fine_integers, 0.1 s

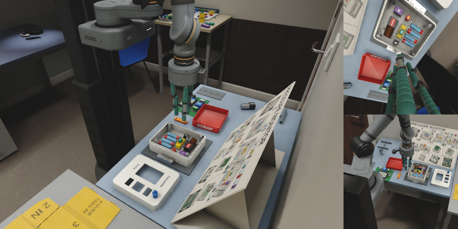R 463 -124 85, -1 0 -100, -32 -95 0, 33. Base. Camera 796 -723 588, -43 68 -60, 85 53 -1
46294,-12436,8480,30960,-5108,-90,3266,0,0,0

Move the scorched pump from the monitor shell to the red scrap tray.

47909,-14426,8480,30470,-7382,33,3266,4,23,0
